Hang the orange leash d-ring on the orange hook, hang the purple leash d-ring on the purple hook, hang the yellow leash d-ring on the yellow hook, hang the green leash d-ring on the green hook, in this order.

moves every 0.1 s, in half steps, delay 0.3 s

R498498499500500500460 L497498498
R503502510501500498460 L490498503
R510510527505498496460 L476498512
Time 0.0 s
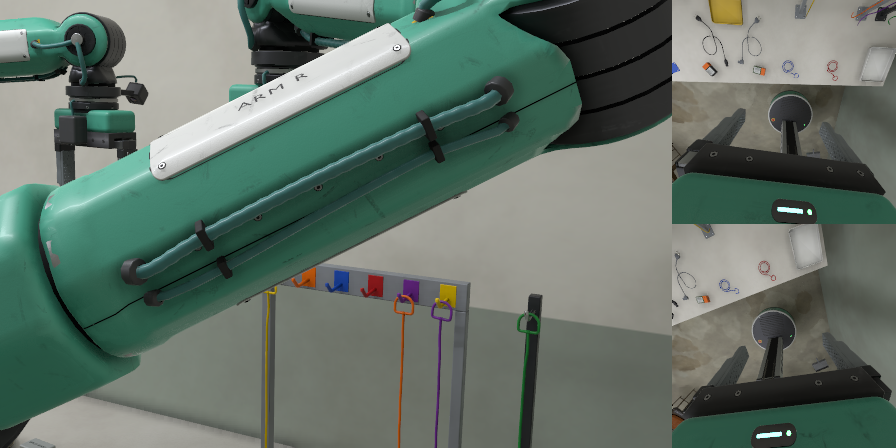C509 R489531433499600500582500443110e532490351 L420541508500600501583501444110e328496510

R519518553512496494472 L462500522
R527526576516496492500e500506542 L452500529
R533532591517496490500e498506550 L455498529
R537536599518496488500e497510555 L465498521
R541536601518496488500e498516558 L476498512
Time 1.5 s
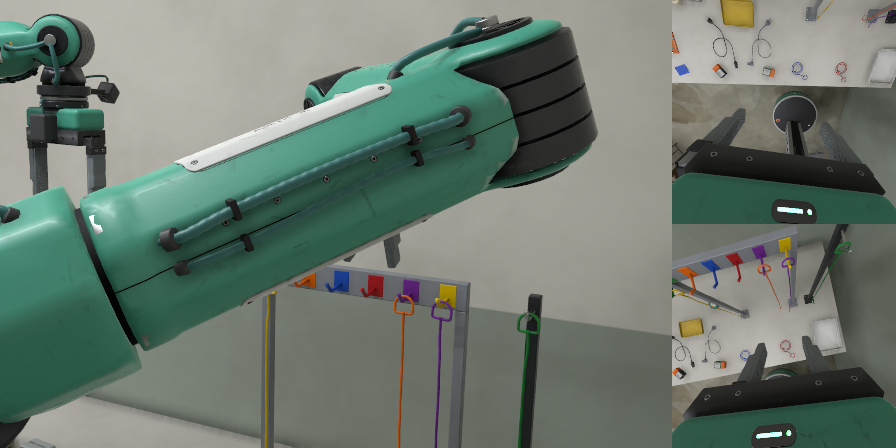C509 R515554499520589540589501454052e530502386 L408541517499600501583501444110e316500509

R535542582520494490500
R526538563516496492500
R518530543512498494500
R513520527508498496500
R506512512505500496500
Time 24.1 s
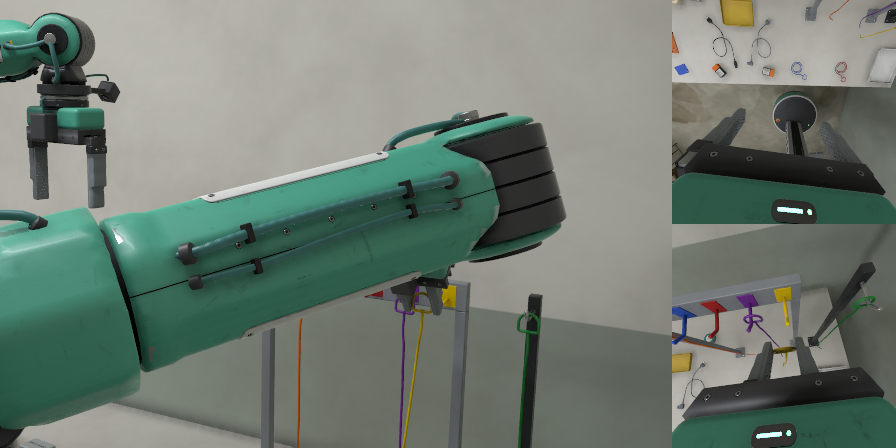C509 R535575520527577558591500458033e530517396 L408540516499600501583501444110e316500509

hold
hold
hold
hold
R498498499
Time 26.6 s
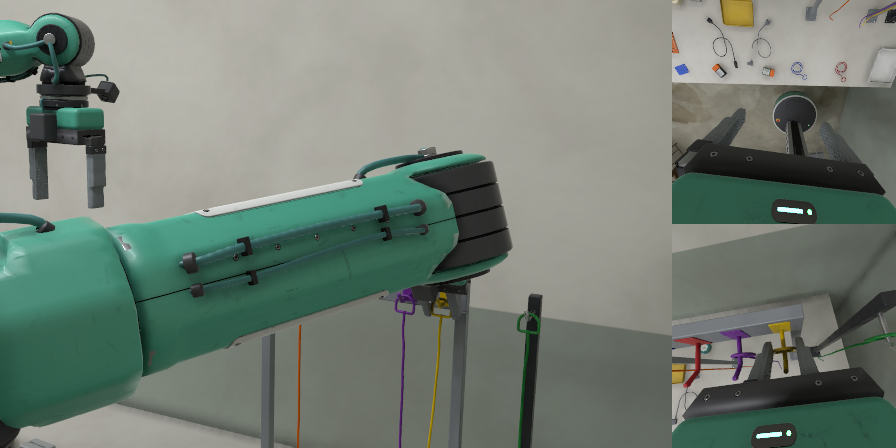C509 R542581534527577558590500457033e523525408 L408540517499600501583501444110e316500509

R500498497
hold
hold
hold
R498498496500500500519
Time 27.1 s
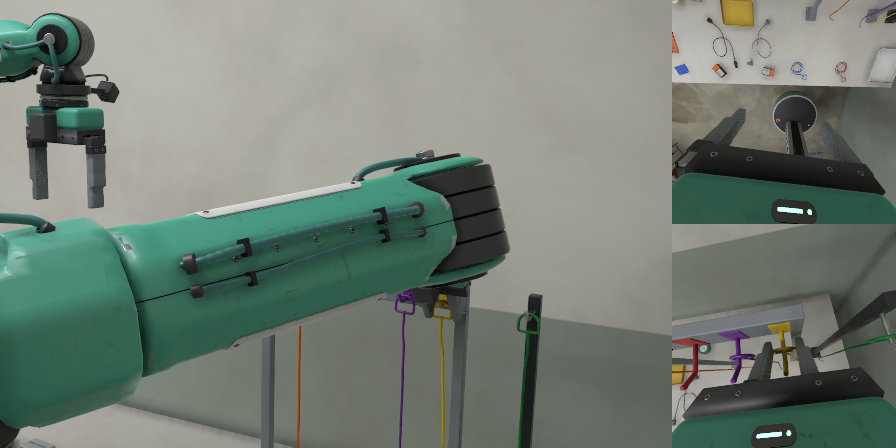C509 R542582534528577558590500457033e523525409 L408540517499600501583501444110e316500509

hold
hold
hold
R497490490
R492476480
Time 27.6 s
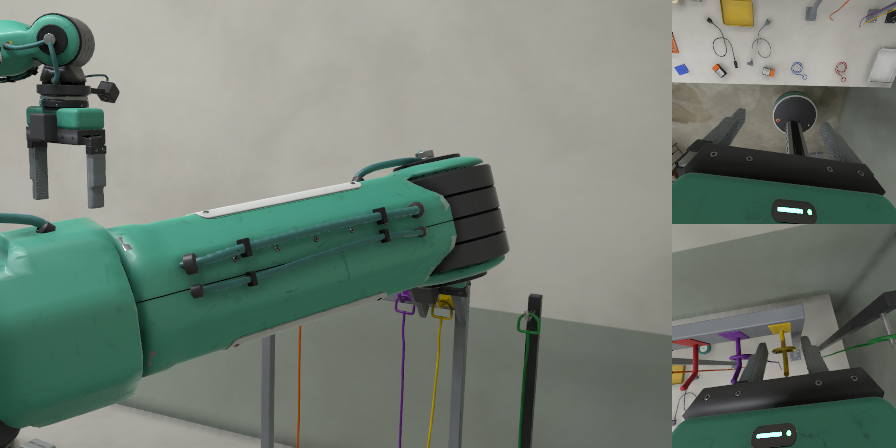C509 R542582534528577558590500457052e523525409 L408540517499600501583501444110e316500509

R487458466e512470477
R481444454e516458465
R486442451
R502452452
R524466456
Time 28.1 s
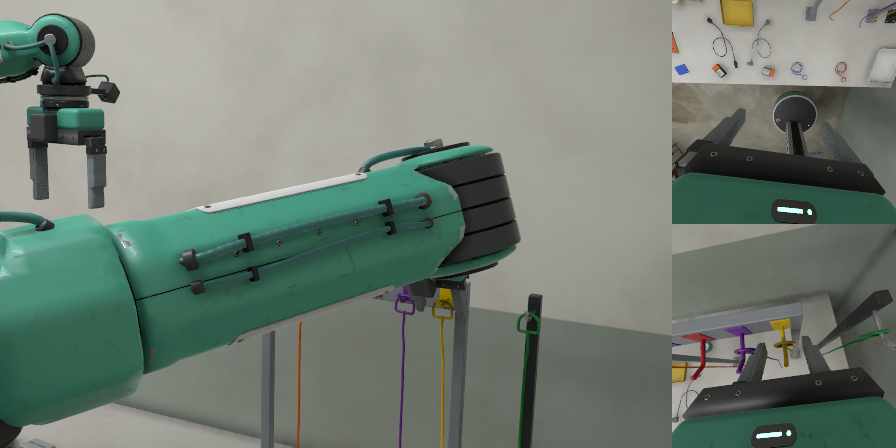C509 R540576530528577558590500457052e526518402 L408540517499600500583501444110e316500509

R548484458
R568492458
R580496457
R582500458
R572504465
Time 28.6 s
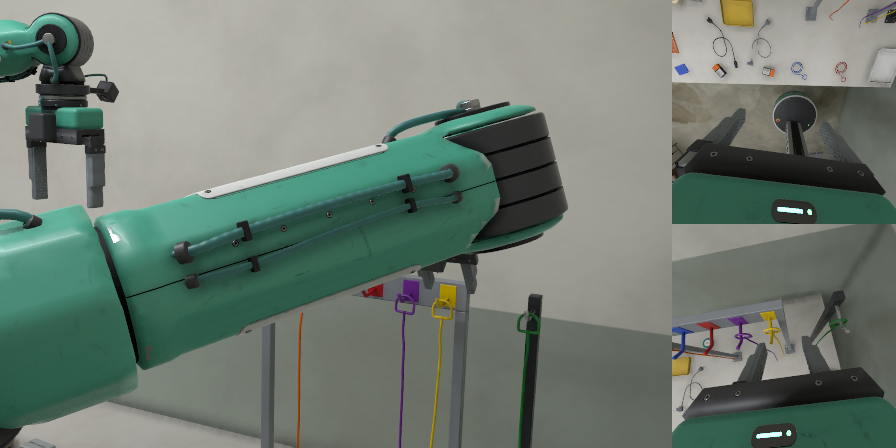C509 R544567519528577558591499458052e530515393 L407540517500600501583501444110e316500509

R557512479
R540522499
R527534517
R519544531
R518546533
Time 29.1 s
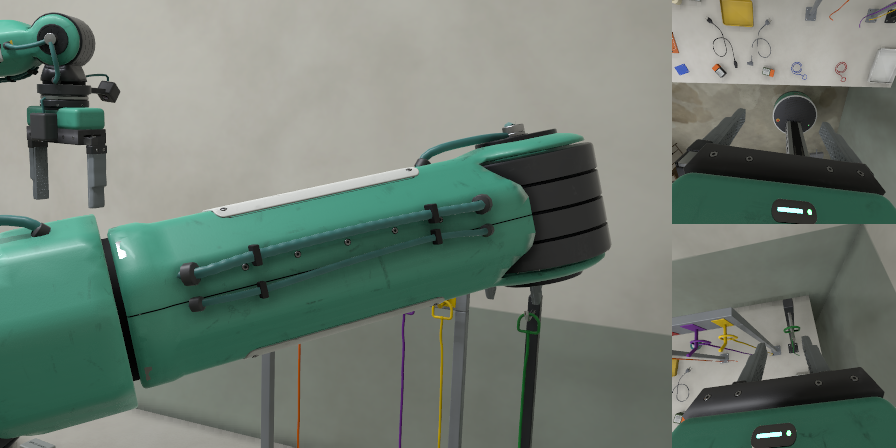C509 R565568511527577558591500458052e535519385 L408540516499600501583501444110e316500509

R512538528
R509526519
R505516511
R502506504
R498502499
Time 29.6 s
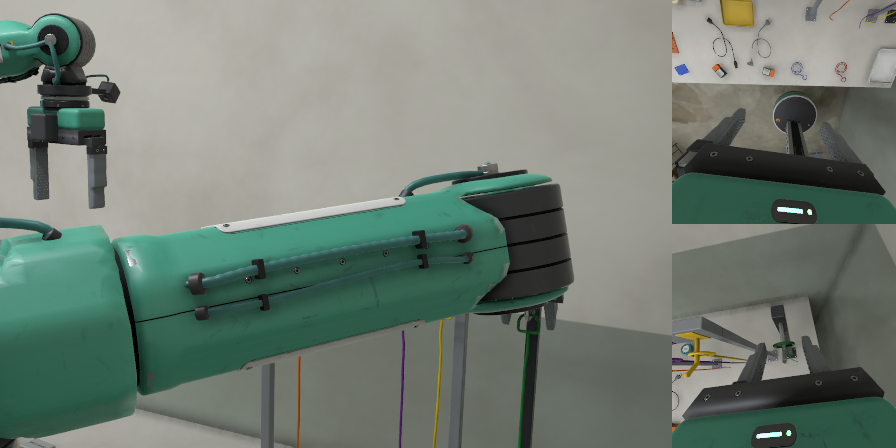C509 R571580519527577558591500458052e531528396 L408540517499600501583501444110e316500509

hold
hold
hold
hold
hold
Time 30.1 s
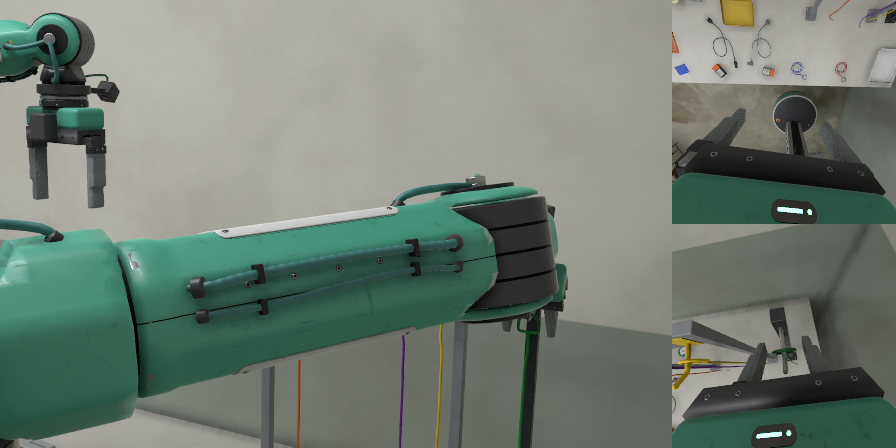C509 R572582520528577558590500457052e530529398 L408540516499600501583501444110e316500509

R498496496500500500476
hold
hold
hold
hold
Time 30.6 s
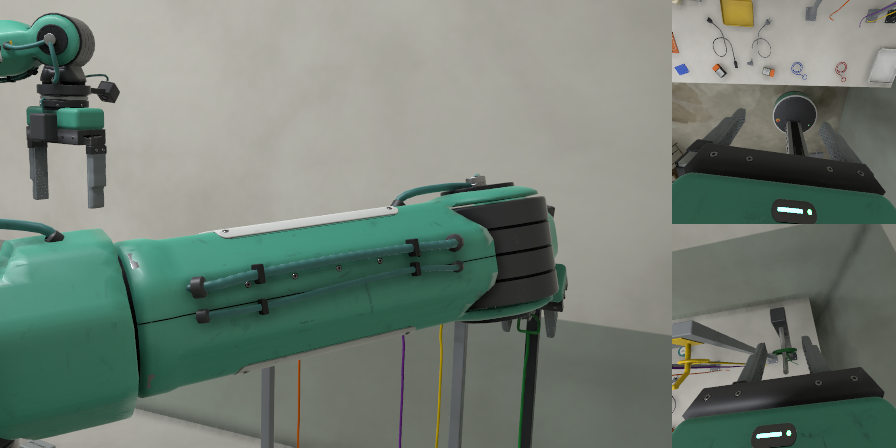C509 R572582520528577558591500457052e530529398 L408540517499600501583501444110e316500509

hold
hold
hold
R498498496500500500494
R494490491
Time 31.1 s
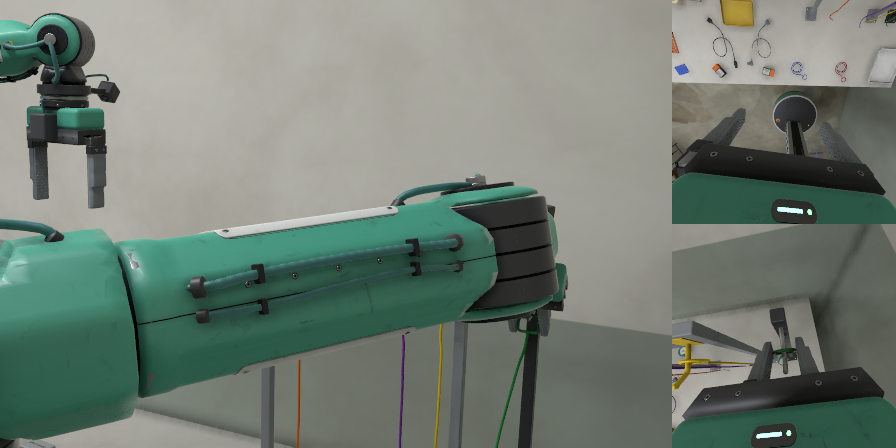C509 R572582520528577558591500457033e530529398 L408540517499600501583501444110e316500509

R490480480
R487472471
R483470466e511476471
R480476459e513476465
R476484455
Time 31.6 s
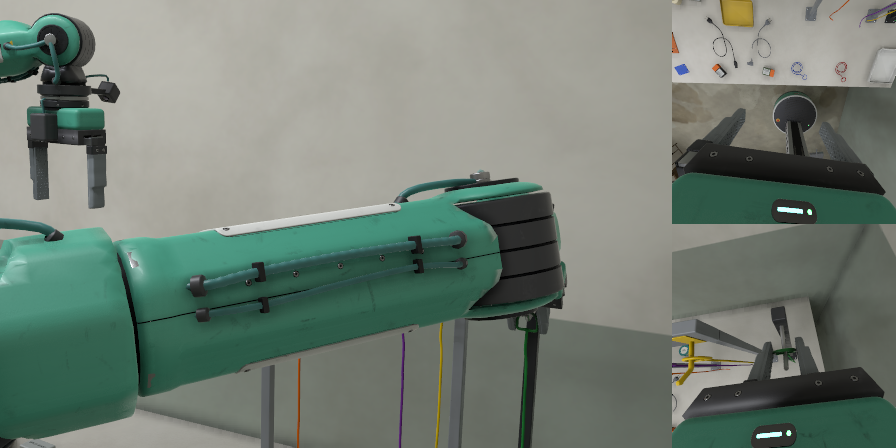C509 R571580518528577558590500457033e532526393 L408540517499600501583501444110e316500509

R469490461
R462494478
R448496500
R429498520
R413498536
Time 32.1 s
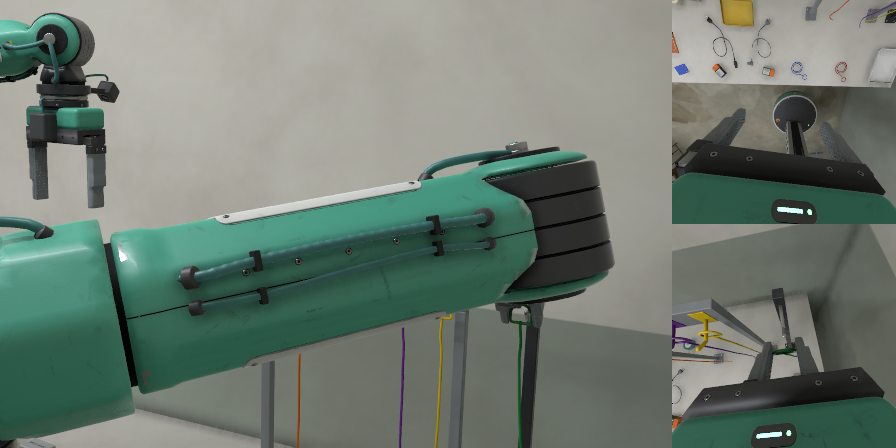C509 R564575508528576558590500457033e536521383 L408540516499600501583501444110e316500509

R404498541
R398496542e471486553
R399496541e468488558
R401496542502500501500e465490559
R400500543
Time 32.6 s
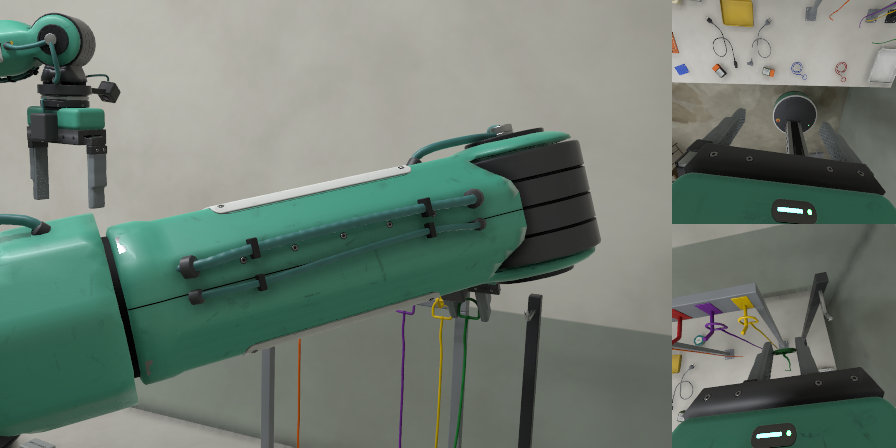C509 R543575516528577558590499457033e532517392 L408540517499600501583501444110e316500509

R401498542
R399500541
R398498542
R401498542
R401496542
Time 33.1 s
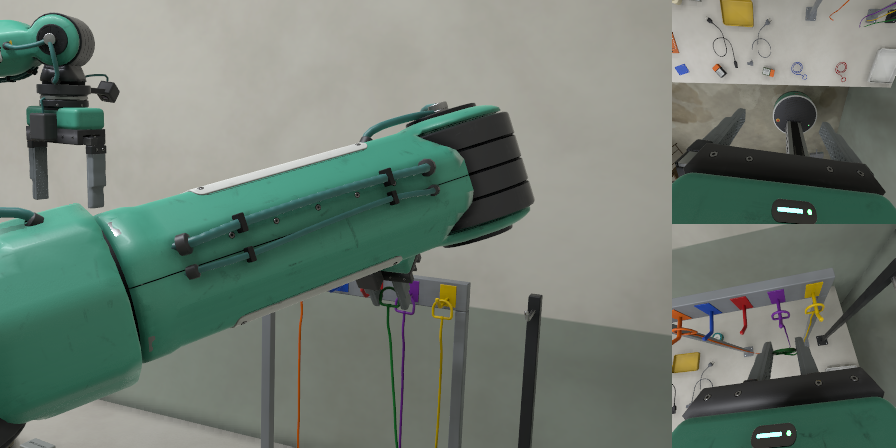C509 R519575526527577558590500457033e524515404 L408540517499600501583501444110e316500509

R402498540
R401498542
R404498541e428502559
R409496538e427504556
R420496536
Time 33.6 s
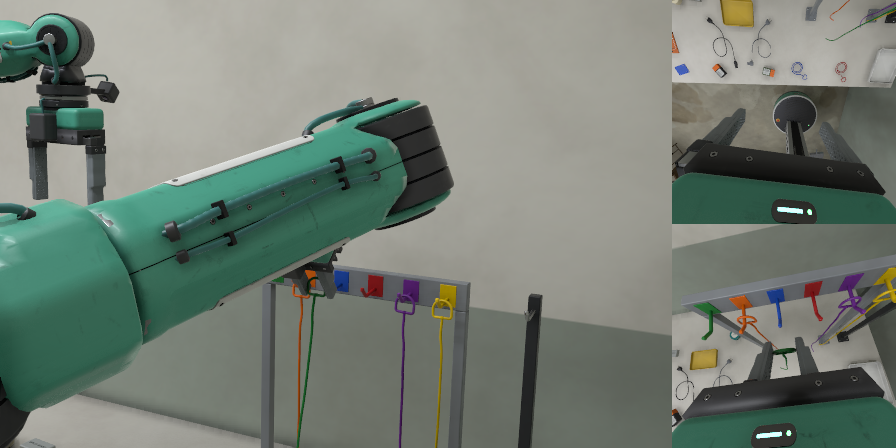C509 R489575540527577558590500457033e507515423 L407540517499600501583501444110e316500509

R445498532
R471498531
R491498523
R501500513
R504498505
